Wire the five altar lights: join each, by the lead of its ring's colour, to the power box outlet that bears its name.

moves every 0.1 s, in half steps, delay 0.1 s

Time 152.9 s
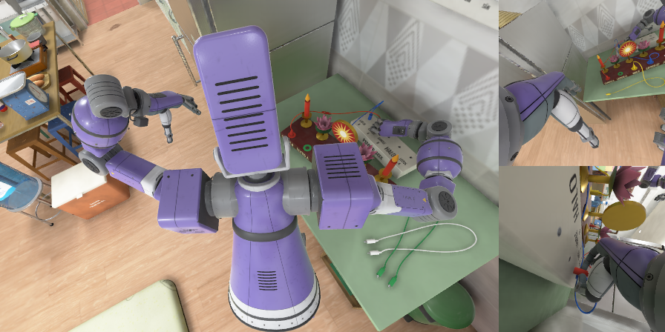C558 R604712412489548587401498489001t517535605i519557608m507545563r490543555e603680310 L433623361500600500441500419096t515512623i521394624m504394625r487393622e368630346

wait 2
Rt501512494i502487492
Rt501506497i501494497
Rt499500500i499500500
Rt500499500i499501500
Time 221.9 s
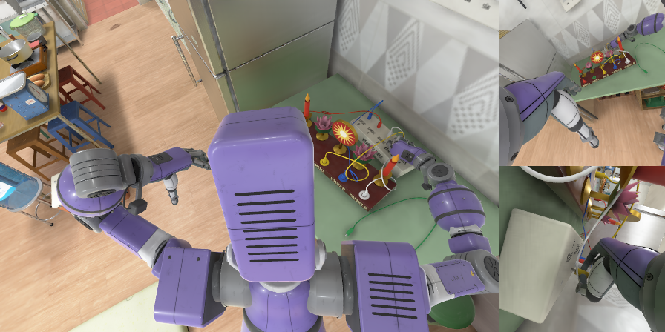C558 R618710386537537585409497541001t516535606i518557608m507545563r490543556e611679265 L445623314500600500436500423096t515512623i521394624m504394625r487393622e380630303

hold
R500506500
R499500501499500499500
R499496501
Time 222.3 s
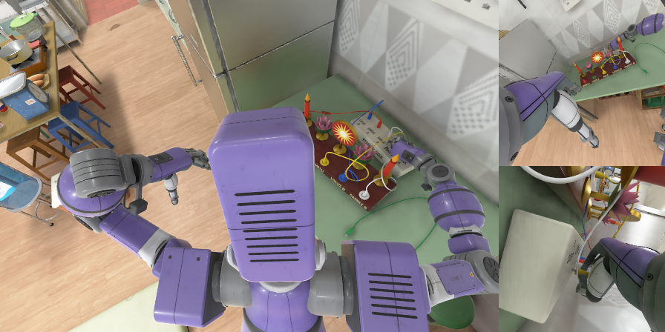C558 R618710386537537585409497541001t516535606i518557608m507545563r490543556e611679265 L445623314500600500436500423096t515512623i521394624m504394625r487393622e380630303

R499490501
R499482501500500500500
R500476500
R500472500
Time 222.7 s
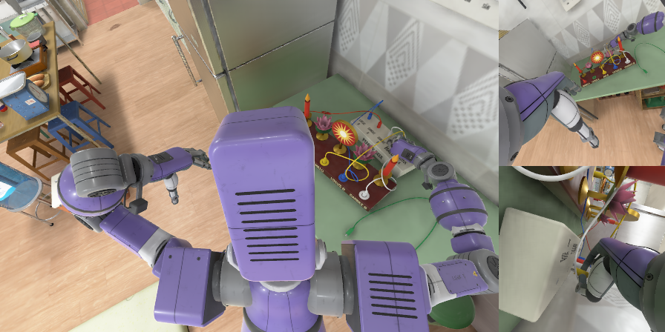C558 R617708386537538585409497541001t516535606i518557608m507545563r490543556e612677265 L445623314500600500436500423096t515512623i521394624m504394625r487393622e380630303

R500472500e513472498
R501474501
R500480500
R500490500
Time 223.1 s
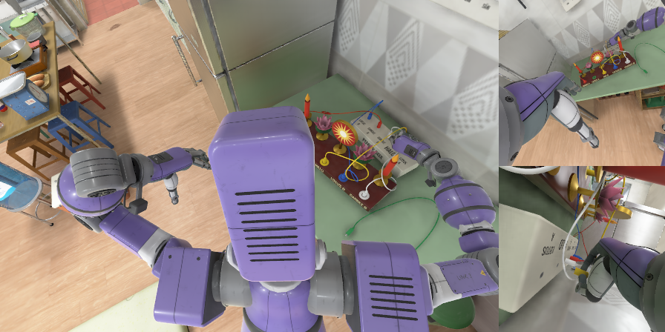C558 R618703386537538585409498541001t516535606i518557608m507545563r490543556e615672265 L445623314500600500436500423096t515512623i521394624m504394625r487393622e380630303

R500496500
hold
hold
R499510501507498501500
R500520500513500501500
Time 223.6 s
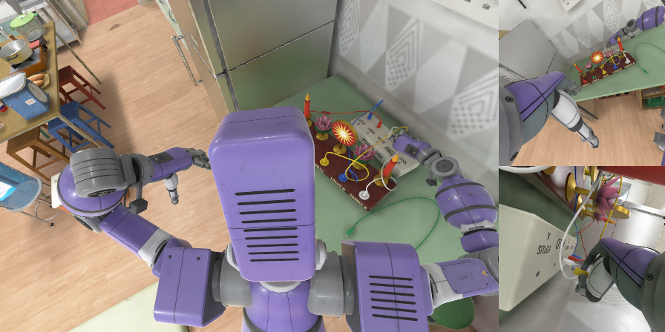C558 R617701386537537585409497541001t516535606i518557608m507545563r490543556e615671265 L445623314500600500436500423096t515512623i521394624m504394625r487393622e380630303

R501528499510500501500
R503524500
R501522501
R500518500
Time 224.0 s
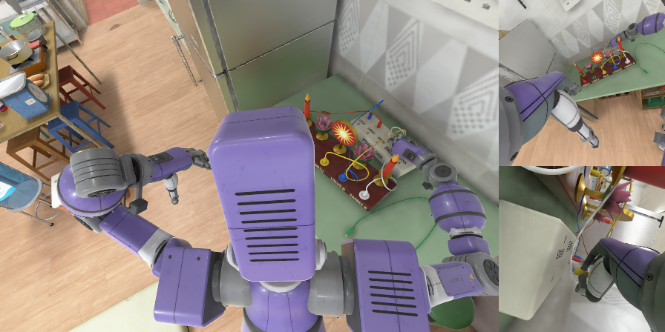C558 R618706386536533587408494540001t516535606i518557608m507545563r490543556e611680264 L445623314500600500436500423096t515512623i521394624m504394625r487393622e380630303

R500514500
R500510500
R500508500
R500506500
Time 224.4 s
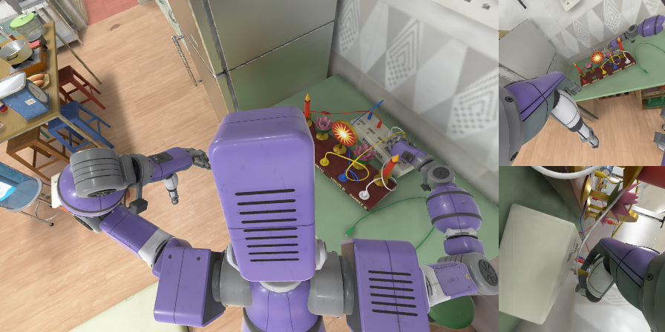C558 R618709386536532587409494540001t516535606i518557608m507545563r490543556e609683265 L445623314500600500436500423096t515512623i521394624m504394625r487393622e380630303

R500506500
R500506500
R500508500501500501500
R500510500
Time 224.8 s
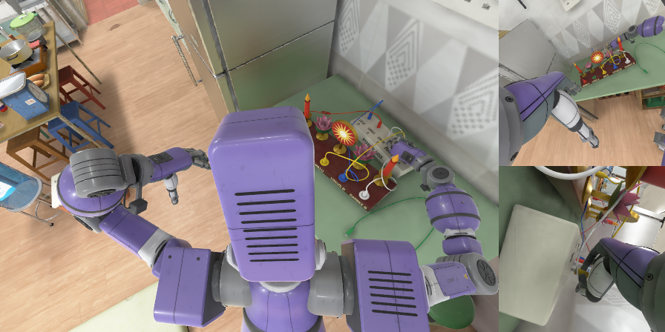C558 R618710386536532588409494540001t516535606i518557608m507545563r490543556e609683265 L445623314500600500436500423096t515512623i521394624m504394625r487393622e380630303

R500512500
R500512500
hold
R500512500
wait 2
R500508500
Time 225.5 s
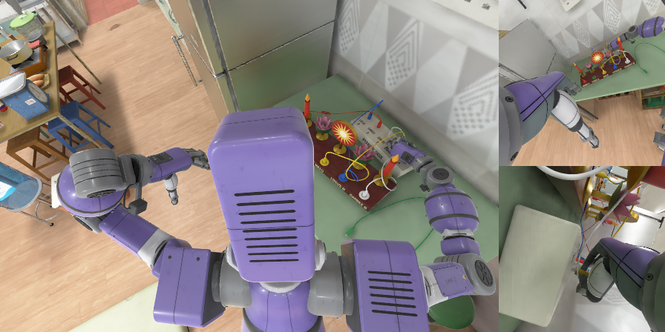C558 R618710386536532588409493540001t515535606i518557608m507545563r490543556e608685265 L445623314500600500436500423096t515512623i521394624m504394625r487393622e380630303

R500502500
R500498500499500499500
R500494500e510484498
R500492500e510486498
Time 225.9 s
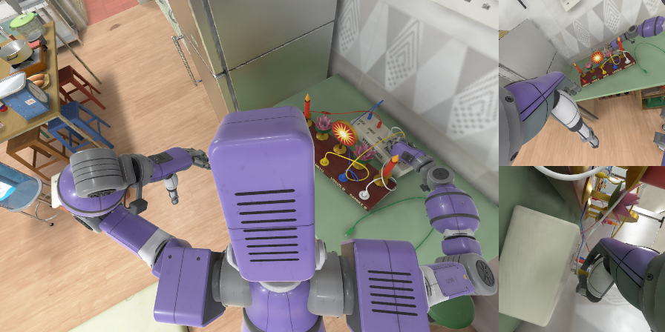C558 R618710386536532588409494540001t516535606i518557608m507545563r490543556e608684265 L445623314500600500436500423096t515512623i521394624m504394625r487393622e380630303

R500490500499500499500e508488500
R499494499493500499500e514476502
R503496497487500499500
R503500497490500499500
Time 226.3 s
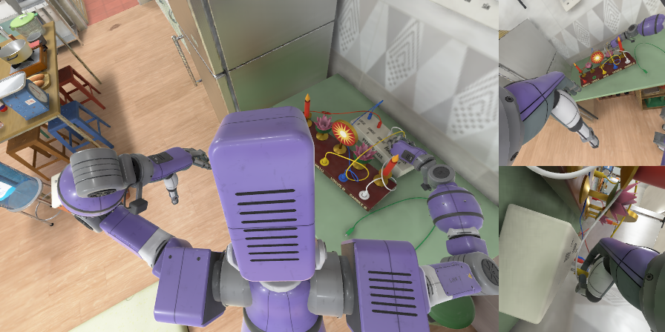C558 R617709386536533587409495540001t516535606i518557608m507545563r490543556e611680264 L445623314500600500436500423096t515512623i521394624m504394625r487393622e380630303

R500504497
R499504499
R500506500
R500506500
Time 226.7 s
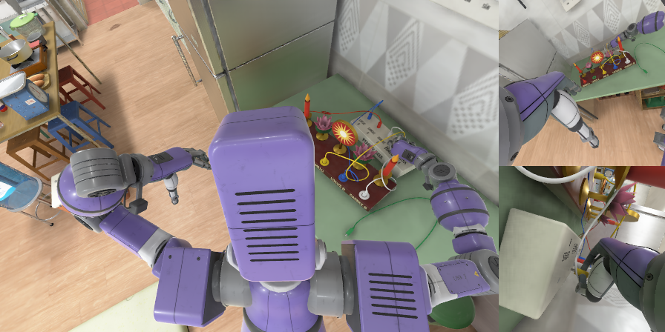C558 R618709386537537585408498540001t516535606i518557608m507545563r490543556e612677265 L445623314500600500436500423096t515512623i521394624m504394625r487393622e380630303

R500506500
R500506500
R500506500
R501506499
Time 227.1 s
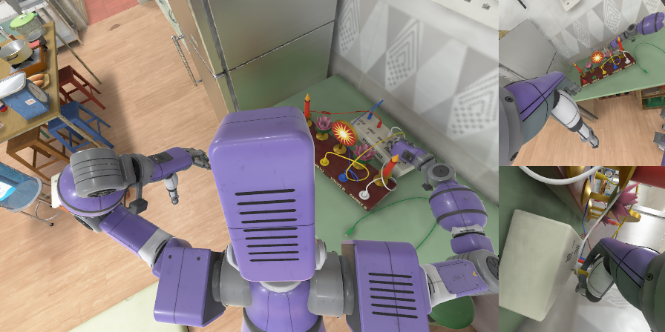C558 R618710386536537585408498540001t516535606i518557608m507545563r490543556e612678265 L445623314500600500436500423096t515512623i521394624m504394625r487393622e380630303

R501508499499500501500
R500508500
R500508500
hold
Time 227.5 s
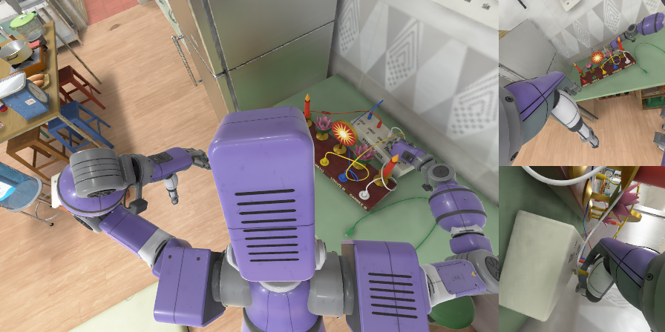C558 R618711386536538585409497540001t516535606i518557608m507545563r490543556e612678265 L445623314500600500436500423096t515512623i521394624m504394625r487393622e380630303

hold
hold
hold
R500508500501500501500
R500510500
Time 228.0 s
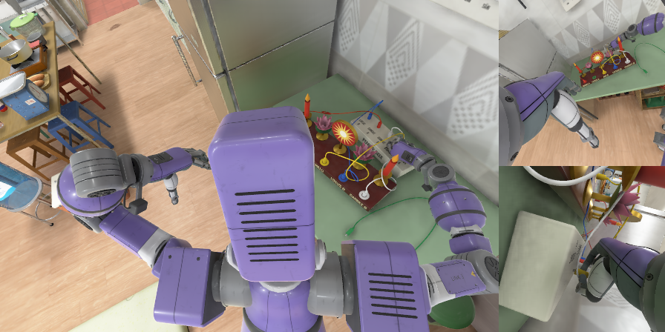C558 R618711386536538585409497540001t516535606i518557608m507545563r490543556e611679265 L445623314500600500436500423096t515512623i521394624m504394625r487393622e380630303

R500512500
R500514500499500501500
R500516500
R500516500500500503500
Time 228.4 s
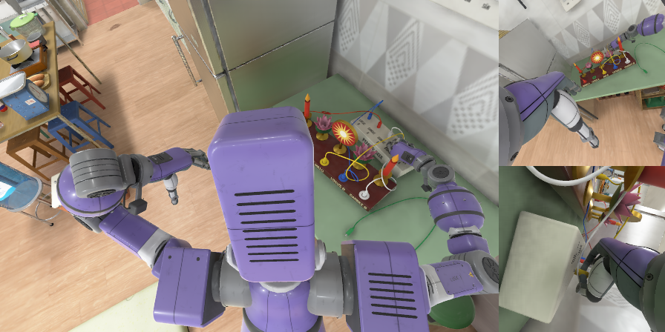C558 R618712386536537585409496540001t516535606i518557608m507545563r490543556e611680265 L445623314500600500436501423096t515512623i521394624m504394625r487393622e380630303

R500516500
R500518500
hold
hold
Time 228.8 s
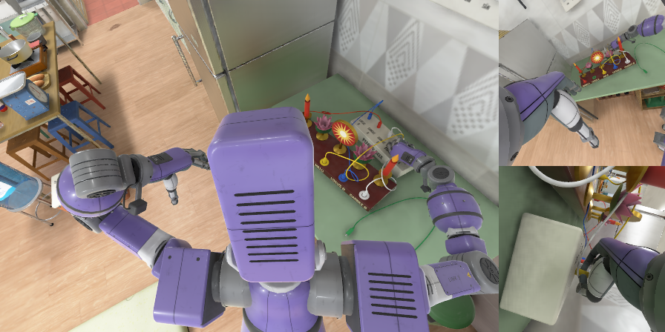C558 R618713386536537586409495540001t515535606i518557608m507545563r490543556e610681265 L445623314500600500436501423096t515512623i521394624m504394625r487393622e380630303

R500510500
R500506500499500499500
R500500500497500497500
R500496500
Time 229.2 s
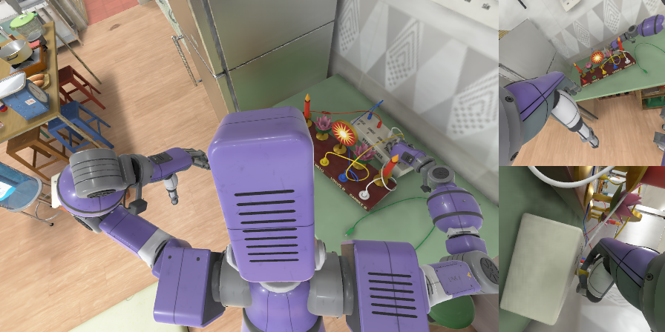C558 R618713386536537586409495540001t515535606i518557608m507545563r490543556e610681265 L445623314500600500436500423096t515512623i521394624m504394625r487393622e380630303

R500494500500500497500
R500494500
hold
hold
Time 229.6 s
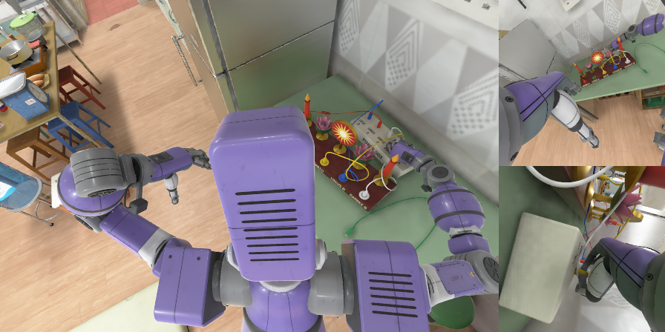C558 R618712385537538585409497540001t517535606i518557608m507545563r490543556e611679265 L445623314500600500436500423096t515512623i521394624m504394625r487393622e380630303

R499496501
hold
R500496500t502516492
Rt501508500i501492499m500499502r500499502
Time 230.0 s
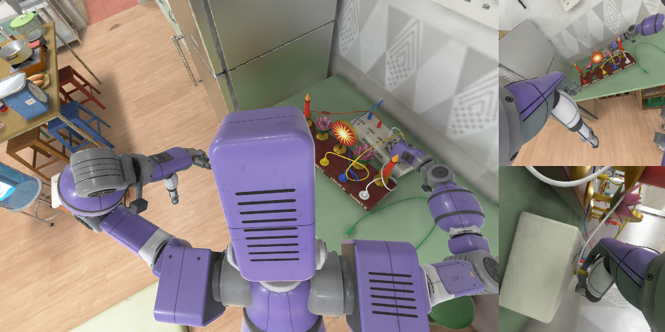C558 R618712386537537585409497541001t517535606i518557608m507545563r490543556e611679265 L445623314500600500436500423096t515512623i521394624m504394625r487393622e380630303

Rt498491509i498510508m500498507r500499505
Rt499478513i497528512m500500508r500497509
Rt498475511i497532510m500499509
Rt497472506r500499505
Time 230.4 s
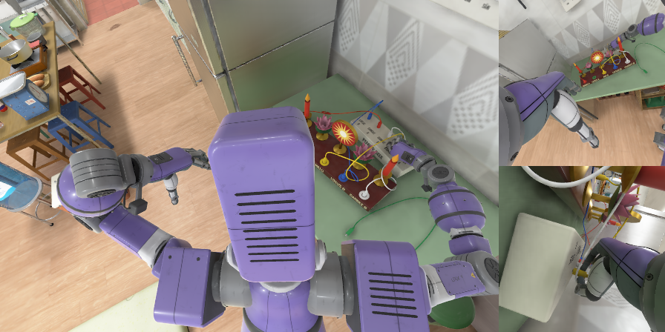C558 R618711385537537585409497540012t516528614i516566617m507544569r490542561e611679265 L445623314500600500436500423096t515512623i521394624m504394625r487393622e380630303

Rt497478501i500508500r500500502
Rt497483500
Rt499489499i500499500
Rt500493499
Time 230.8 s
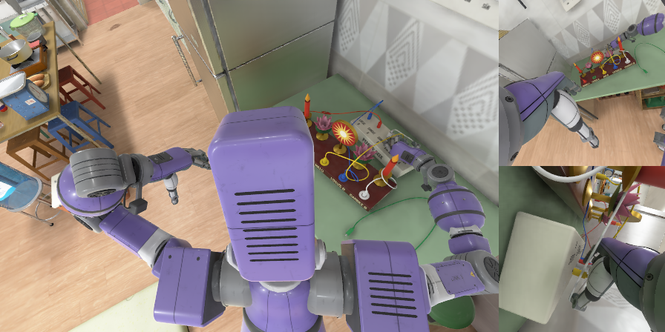C558 R618711386536537585409497540047t512503620i515588621m507543574r490540566e611679265 L445623314500600500436500423096t515512623i521394624m504394625r487393622e380630303

Rt502496498
Rt503499498
R503500500t503500499
R501490496496500502500t502502499
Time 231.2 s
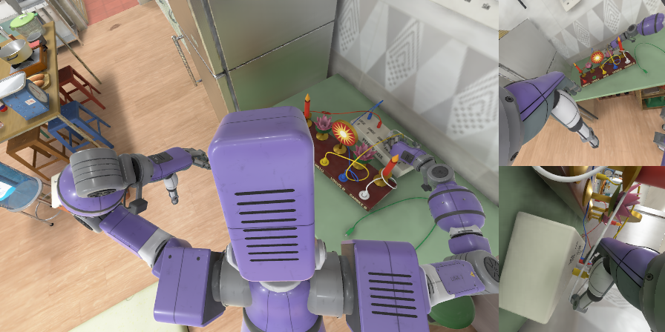C558 R618711386536537585409497540049t512501619i515588621m507543574r490540566e611679265 L445623314500600500436500423096t515512623i521394624m504394625r487393622e380630303

R497478492490500505500t499503500
R494470486479500508500t497504499
R491472483469500513500t500503501
R493474480464500516500t503501502
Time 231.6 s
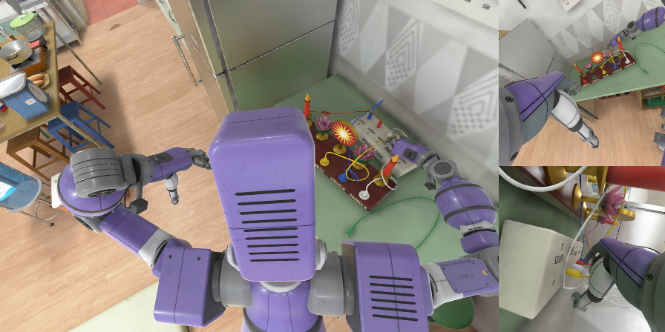C558 R617707384535548581409498541044t511506618i515587621m507543574r490540566e615671264 L445623314500600500436500423096t515512623i521394624m504394625r487393622e380630303

R493480480463500517500
R495480482463500517500
R494482483463500517500
R494482483461500516500
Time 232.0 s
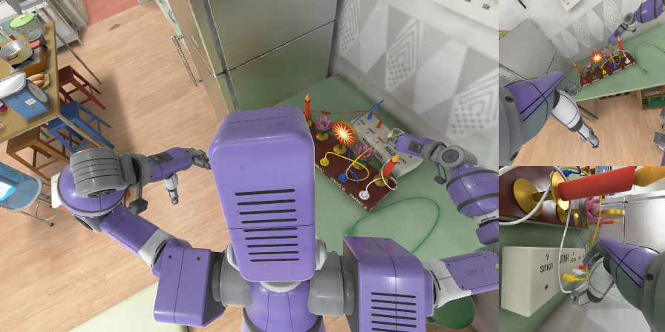C558 R615703379528571565409498541044t515506620i515587621m507543574r490540566e618660267 L445623314500600500436500423096t515512623i521394624m504394625r487393622e380630303

R494482483462500514500
R494480483462500514500
R492482482464500516500
R491482483464500516500e491494540
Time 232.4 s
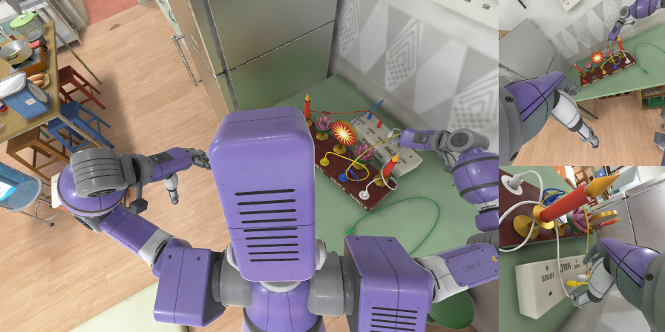C558 R613700375519588543409499542044t515506620i515587621m507543574r490540566e618659273 L445623314500600500436500423096t515512623i521394624m504394625r487393622e380630303

R492482482468500514500e492492536
R492482482474500511500e494490527
R494486483479500508500
R495490490
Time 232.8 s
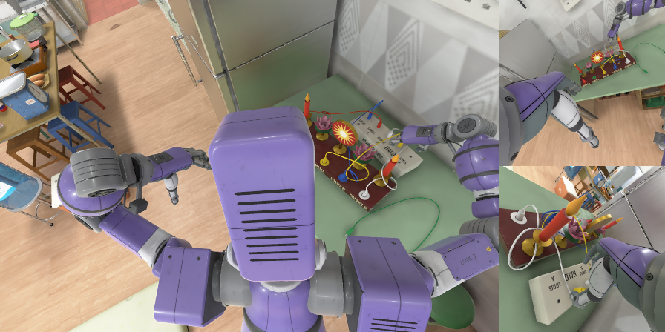C558 R611697370510597524409499542044t515506620i515587621m507543574r490540566e616657280 L445623314500600500436500423096t515512623i521394624m504394625r487393622e380630303

R497496497496500502500
R500500500
hold
hold
hold
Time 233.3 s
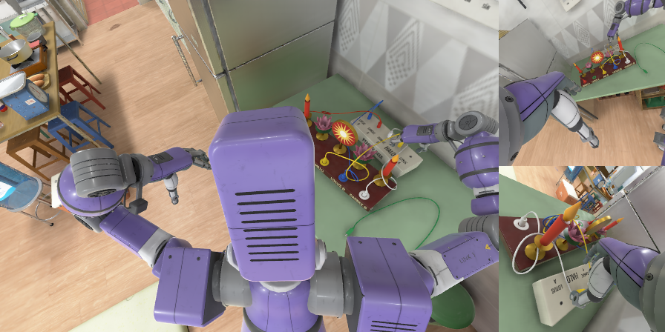C558 R611696369509598520409499542044t515506620i515587621m507543574r490540566e616657282 L445623314500600500436500423096t515512623i521394624m504394625r487393622e380630303

hold
Re494520503
Re490530508
Re486536509
Re485534513
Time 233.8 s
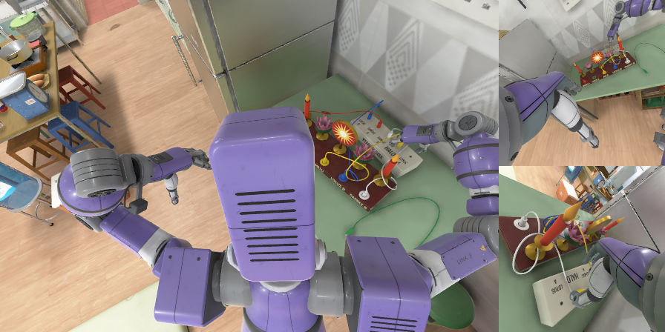C558 R611696369509598520409499542044t515506620i515587621m507543574r490540566e615660282 L445623314500600500436500423096t515512623i521394624m504394625r487393622e380630303

Re482538514
R499500501e481536515
Re478536518
Re480530517
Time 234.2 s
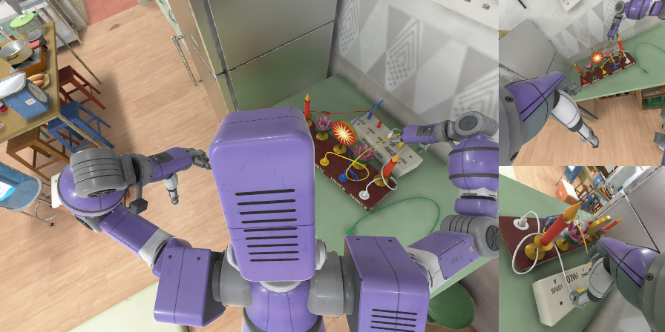C558 R611696369509598520409499542044t515506620i515587621m507543574r490540566e611667285 L445623314500600500436500423096t515512623i521394624m504394625r487393622e380630303

hold
hold
hold
R515496478499500501500t500502497i500497496
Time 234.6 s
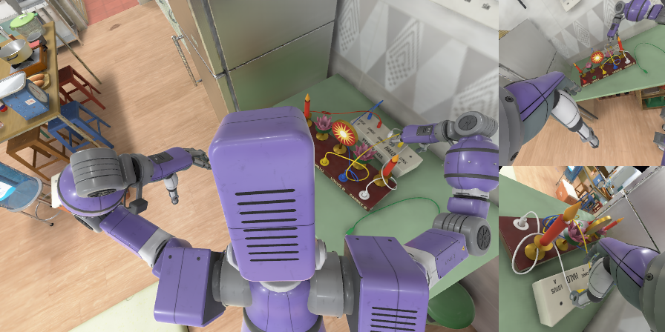C558 R611696369509598520409499542044t515506620i515587621m507543574r490540566e609671287 L445623314500600500436500423096t515512623i521394624m504394625r487393622e380630303

R530496452494502503500t501507490i501491488
R543494426489502506500t501512486i501488487
R548494411486504509500t501511489i501490491
R538498402483504509500t501510495i501491497
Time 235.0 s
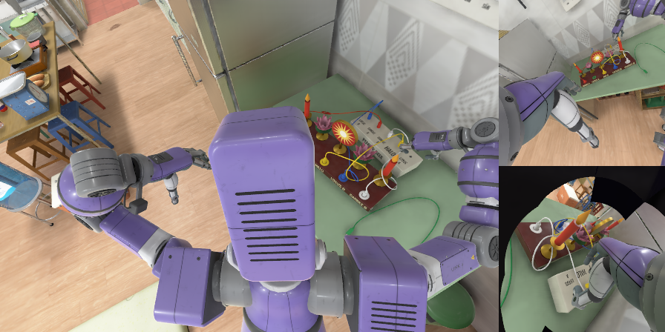C558 R617695358506599515410499543029t516516609i516576609m507543574r490540566e612670281 L445623314500600500436500423096t515512623i521394624m504394625r487393622e380630303

R517504399482504511500t501505499i501495500
R483512403479504511500i501495500
R455520413478504512500i500496500e502514426
R430526425477504514500t500501500i500497500
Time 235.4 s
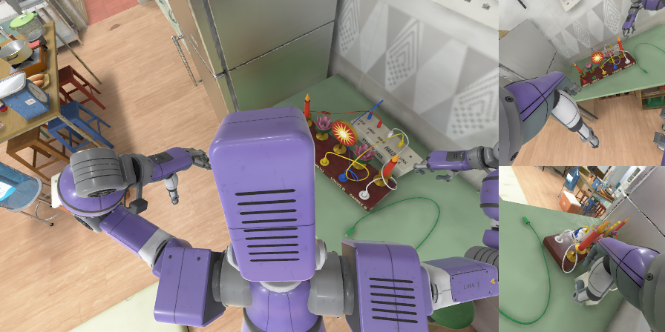C558 R619696340500600505411498546019t517522607i517570608m507543574r490540566e617667265 L445623314500600500436500423096t515512623i521394624m504394625r487393622e380630303

R419528437477506514500t500503500
R411530443477506514500t500504500
R411530446478506512500t501503499i501496499
R411532449479504511500i500499500
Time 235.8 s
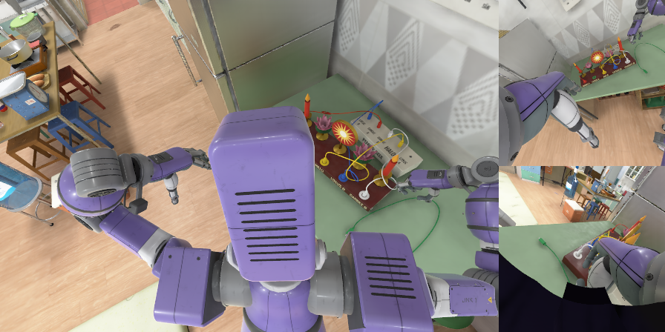C558 R601702323490599487414498551014t517526607i517567608m507543574r490540566e614674253 L445623314500600500436500423096t515512623i521394624m504394625r487393622e380630303

R408536449479504511500t500502499i500497499
R409540455481504512500t500501500i500502500
R409546463482504511500
R415554477485502508500
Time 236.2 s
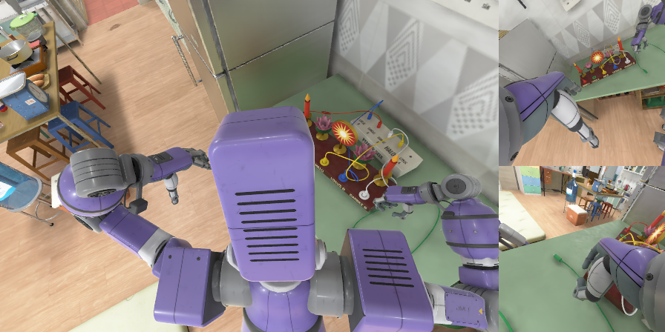C558 R581710313482595474416499554011t517528606i518565607m507543574r490540566e609682246 L445623314500600500436500423096t515512623i521394624m504394625r487393622e380630303

R427556491489502506500
R442550496
R455542499
R477522501
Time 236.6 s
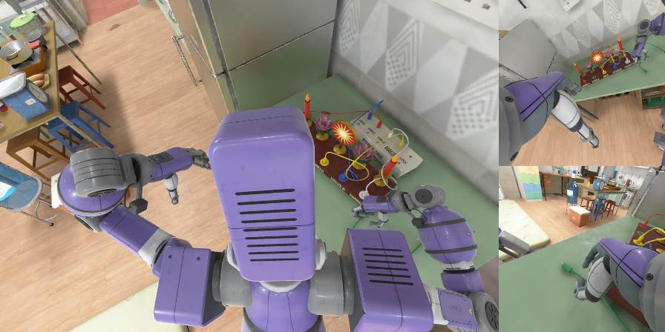C558 R567720310479592467416500554012t517528606i518567607m507543574r490540566e605688244 L445623314500600500436500423096t515512623i521394624m504394625r487393622e380630303

hold
hold
R500500500
R496502499
R480504490
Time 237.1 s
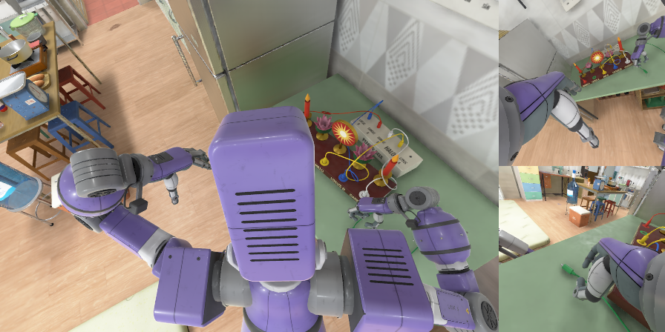C558 R565722310479592468416500555012t517528606i518567607m507543574r490540566e604689244 L445623314500600500436500423096t515512623i521394624m504394625r487393622e380630303

R462508479
R458526478
R468540484
R481544491499500501500
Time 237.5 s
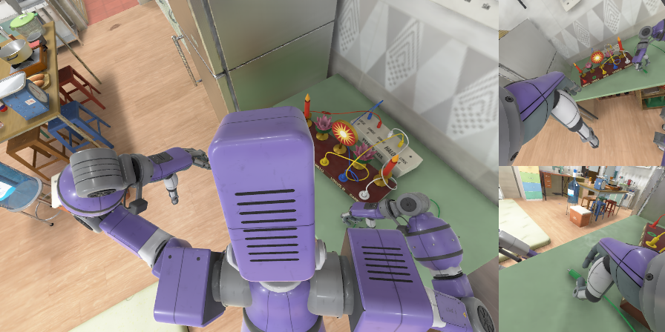C558 R558726307479592468416500555012t517528606i518567607m507543574r490540566e602691241 L445623314500600500436500423096t515512623i521394624m504394625r487393622e380630303

R494534497
R500518500
hold
hold
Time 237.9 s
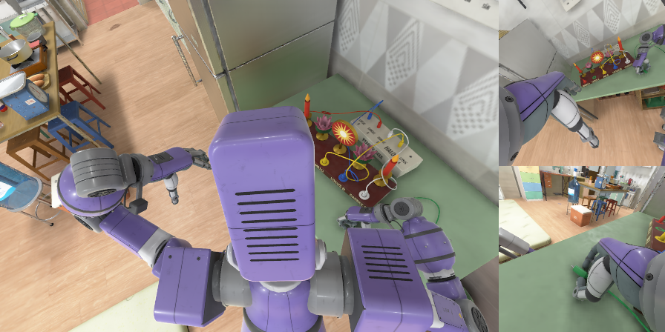C558 R557732306478592467416500555012t517528606i518567607m507543574r490540566e599693239 L445623314500600500436500423096t515512623i521394624m504394625r487393622e380630303

Rt500502500i500498500
Rt500505500i500495500
hold
Ri500495500
Ri501495500
hold
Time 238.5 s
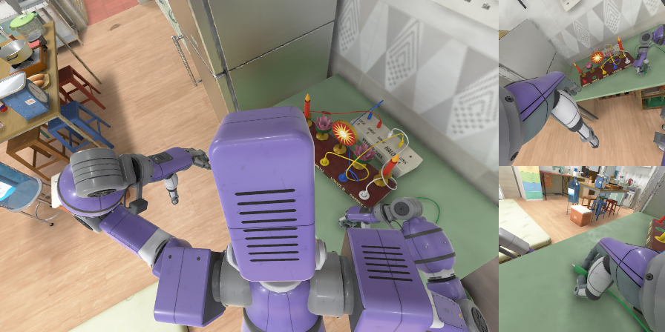C558 R557732306478592467416500555005t517532606i518561608m507543574r490540566e599693239 L445623314500600500436500423096t515512623i521394624m504394625r487393622e380630303

Rt500500499i500498499
Rt501506497i501494496m500500498r500500498
Rt502512494i502489493m500500497r500500497
Rt502513494i503488493m500500497
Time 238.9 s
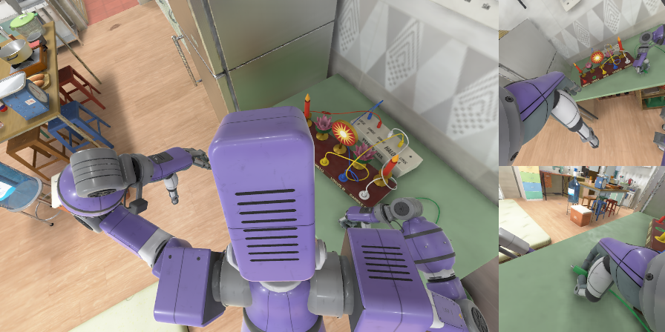C558 R557732306478592467416500555003t517533605i518559607m507543573r490540565e599693239 L445623314500600500436500423096t515512623i521394624m504394625r487393622e380630303

Rt502514494i503487494m500500497r500500497
Rm500500497r500500497
Ri498487493m500500497
Rt504513493i496487492m500500497r500500497
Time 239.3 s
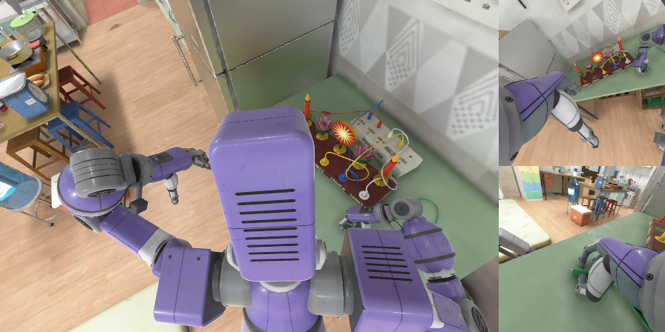C558 R557732306478592467416500555000t516535605i525556607m507543569r490540561e599693239 L445623314500600500436500423096t515512623i521394624m504394625r487393622e380630303

Rt505513493m500500497
R500502500
Rm500500497r500501498
hold
